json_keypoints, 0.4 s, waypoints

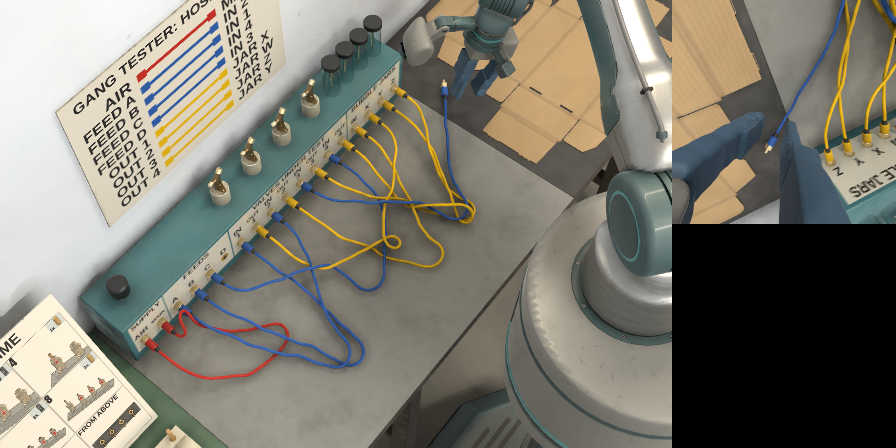R 519 -315 77, 14 19 -97, 59 77 24, 26. Camera -46 659 1502, 34 -37 -87, -77 -64 -3
{"arm": {"points": [502.4, -338.2, 193.4, 506.0, -333.2, 71.4, 533.0, -297.8, 82.3]}}

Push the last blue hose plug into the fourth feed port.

{"arm": {"points": [528.9, -344.3, 185.3, 538.3, -335.4, 64.3, 566.1, -309.0, 75.0]}}
